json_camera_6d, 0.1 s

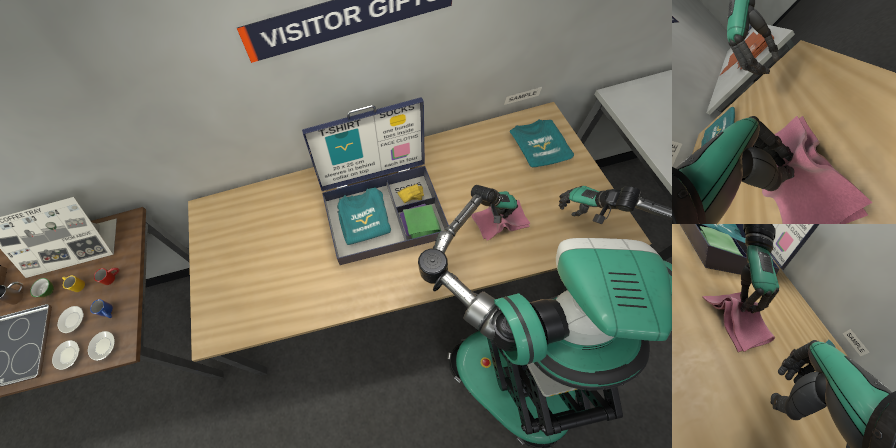R 862 -53 1424, 12 43 90, -66 -64 40, 29, tips 15 25 124, 20 69 125, 4 69 125, -13 69 122, -28 71 109. L 658 -34 1517, 18 45 87, -96 25 7, 3, tips 12 -31 125, 22 -49 125, 2 -49 126, -13 -48 122, -28 -49 109. Base. Camera 2270, -16 -46 -87
{"right": {"position": [0.862, -0.053, 1.424], "rotation": [-0.742, 0.638, -0.204, -0.659, -0.640, 0.396], "gripper": 0.029, "thumb": [0.015, 0.025, 0.124], "index": [0.020, 0.069, 0.125], "middle": [0.004, 0.069, 0.125], "ring": [-0.013, 0.069, 0.122], "little": [-0.028, 0.071, 0.109]}, "left": {"position": [0.658, -0.034, 1.517], "rotation": [0.188, 0.857, -0.480, -0.965, 0.252, 0.072], "gripper": 0.003, "thumb": [0.012, -0.031, 0.125], "index": [0.022, -0.049, 0.125], "middle": [0.002, -0.049, 0.126], "ring": [-0.013, -0.048, 0.122], "little": [-0.028, -0.049, 0.109]}, "base": [0.000, 0.000, 0.000]}

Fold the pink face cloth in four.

{"right": {"position": [0.862, -0.052, 1.425], "rotation": [-0.742, 0.638, -0.204, -0.659, -0.640, 0.396], "gripper": 0.028, "thumb": [0.015, 0.025, 0.124], "index": [0.021, 0.070, 0.126], "middle": [0.004, 0.068, 0.125], "ring": [-0.013, 0.069, 0.121], "little": [-0.028, 0.071, 0.109]}, "left": {"position": [0.657, -0.039, 1.508], "rotation": [0.188, 0.856, -0.481, -0.965, 0.252, 0.072], "gripper": 0.000, "thumb": [0.019, -0.068, 0.109], "index": [0.019, -0.031, 0.117], "middle": [0.005, -0.039, 0.120], "ring": [-0.013, -0.047, 0.121], "little": [-0.028, -0.049, 0.109]}, "base": [0.000, 0.000, 0.000]}
